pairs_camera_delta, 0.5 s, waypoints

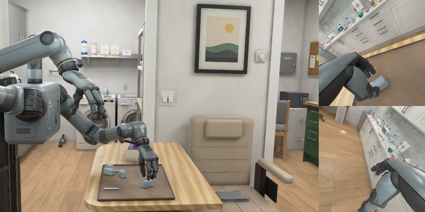R -226 22 1055, -3 99 14, 86 9 -51, 96, tips 17 -13 122, 29 106 123, 6 107 125, -18 107 121. L -55 310 1509, 0 100 9, -58 -8 81, 34, tips 16 -21 123, 26 -72 125, 6 -72 124, -13 -41 66. Base. Camera 1424, 3 -99 -13

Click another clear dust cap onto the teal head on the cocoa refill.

R: position x=+0 y=+0 z=+0 thumb thumb_x=+0 thumb_y=+0 thumb_z=+0 | L: position x=+0 y=+28 z=+5 grip=-1 thumb thumb_x=+0 thumb_y=+0 thumb_z=+0 index index_x=+0 index_y=+0 index_z=+0 middle middle_x=+0 middle_y=+0 middle_z=+0 ring ring_x=+0 ring_y=+0 ring_z=+0 | base forward=+0 left=+0 turn_left=+0.0
